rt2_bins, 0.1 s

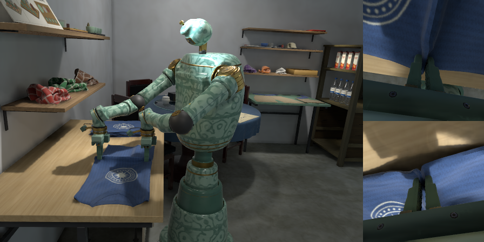R 546 -86 861, 2 1 -100, -47 -88 -2, 8. L 344 17 859, 1 0 -100, -45 -89 0, 8. Base. Camera 816 1195 1397, -47 -84 -26, -88 47 5

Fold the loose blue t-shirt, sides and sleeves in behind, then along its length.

0 128 128 134 128 128 128 242 127 128 135 128 128 128 243 128 128 128
